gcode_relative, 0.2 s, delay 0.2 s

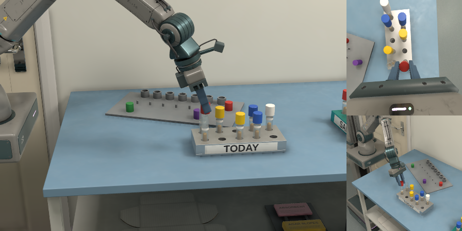R 682 -143 985, 34 2 -94, 3 -100 -1, 25. Base. Camera 501 -1449 1492, 7 92 -38, 100 -8 -1

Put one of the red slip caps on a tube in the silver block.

G91 G1 X0.1 Y0.2 Z-11.7 A0.0 B0.0 C0.0 S22.4
